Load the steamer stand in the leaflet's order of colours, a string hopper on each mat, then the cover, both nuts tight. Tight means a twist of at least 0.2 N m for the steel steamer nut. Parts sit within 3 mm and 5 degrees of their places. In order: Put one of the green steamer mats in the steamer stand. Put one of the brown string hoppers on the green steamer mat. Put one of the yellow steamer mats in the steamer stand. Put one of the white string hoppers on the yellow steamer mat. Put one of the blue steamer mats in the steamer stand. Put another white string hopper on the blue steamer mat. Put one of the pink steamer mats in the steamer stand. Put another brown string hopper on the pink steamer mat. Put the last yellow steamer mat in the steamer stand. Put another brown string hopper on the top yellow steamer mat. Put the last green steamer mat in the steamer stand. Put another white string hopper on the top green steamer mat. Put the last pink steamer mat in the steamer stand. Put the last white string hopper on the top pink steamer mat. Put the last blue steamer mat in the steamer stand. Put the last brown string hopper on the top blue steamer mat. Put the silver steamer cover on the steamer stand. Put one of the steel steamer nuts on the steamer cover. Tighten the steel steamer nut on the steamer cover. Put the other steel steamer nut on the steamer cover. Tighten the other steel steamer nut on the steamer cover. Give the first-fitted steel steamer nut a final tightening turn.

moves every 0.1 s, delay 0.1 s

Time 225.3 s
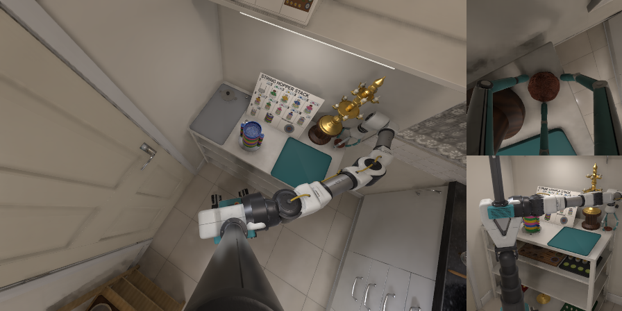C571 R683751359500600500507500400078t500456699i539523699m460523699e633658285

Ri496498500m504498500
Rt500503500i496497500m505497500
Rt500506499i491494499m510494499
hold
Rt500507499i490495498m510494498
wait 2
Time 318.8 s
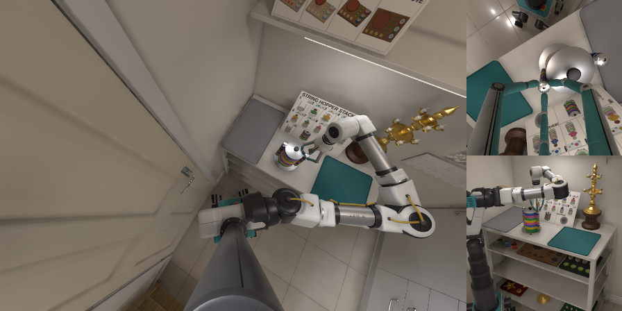C571 R601706321500600500497500600026t500480698i516508699m484510699e638640241

Rt500499500i499500500m501499500
Rt500504498i492495497m508496497
Rt500510496i486491494m514493494
Rt500511496i484491494m515491494
R499498499500512500500
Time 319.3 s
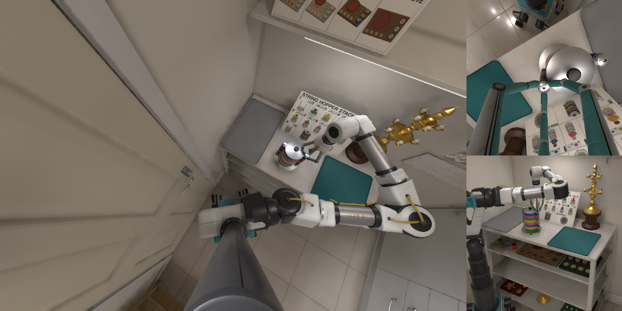C571 R601706321500600500497500600021t500482698i515508699m486508699e638640241

R499498499500534500500m514492495
R499498499500554499500i484492494
R499498499500566499500e499495498
R498498499500571500500
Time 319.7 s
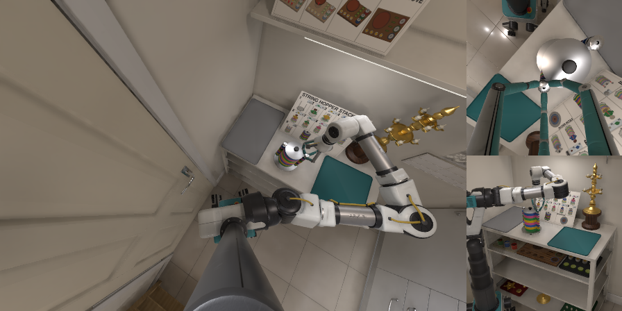C571 R601706321500600500534500594021t500482698i515507699m486508699e638639240

R498498500501573500500
R498498500501573500500e499496496
R498498500500573500500
R499498500500573500500
